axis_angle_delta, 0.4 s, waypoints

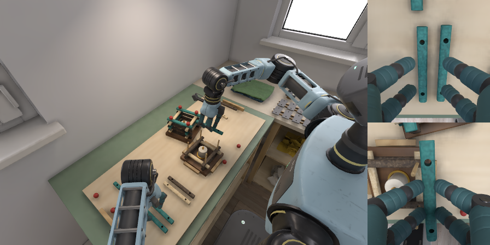R 438 -92 153, 0 -1 -100, 0 -100 1, 8, tips 19 -12 131, 19 13 131, -19 14 131, -19 -10 131. L 411 281 71, 0 -1 -100, 1 -100 1, 29, tips 19 23 131, 19 -23 131, -19 -23 131, -19 23 131. Base. Camera 174 390 681, 47 -56 -69, -77 -64 -1

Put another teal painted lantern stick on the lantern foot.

right position: 0.2 0.5 0.3; rotation: 0.83 -0.55 -0.04 0.3; gripper: 0.0; thumb: 0.0 1.2 -0.6; index: 0.0 -2.0 -0.9; middle: 0.0 -2.1 -0.9; ring: 0.0 1.8 -0.9
left position: -0.1 1.1 -0.3; rotation: 0.99 0.10 0.06 0.5; gripper: 2.9; thumb: 0.0 -0.1 0.0; index: 0.0 0.0 0.0; middle: 0.0 0.0 0.0; ring: 0.0 0.0 0.0
base: 0.0 0.0 0.0
